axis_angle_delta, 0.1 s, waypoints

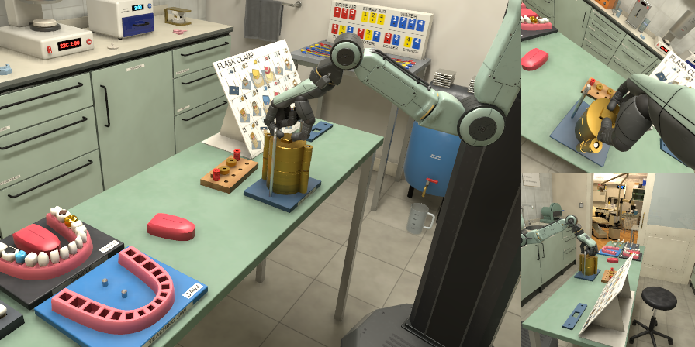R 344 -410 999, 8 9 -99, 22 -97 -7, 10, tips 23 36 129, 24 75 131, 8 54 76, -14 52 68. Base. Camera 1207 251 1489, -67 -57 -48, -68 73 6

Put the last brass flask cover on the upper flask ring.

position: 0.0 0.1 0.6; rotation: 0.75 0.63 0.19 0.1; gripper: 1.5; thumb: 0.0 -0.5 0.0; index: -0.1 0.5 0.0; middle: 0.0 0.0 0.1; ring: 0.0 0.0 0.0
base: -0.1 0.0 0.0
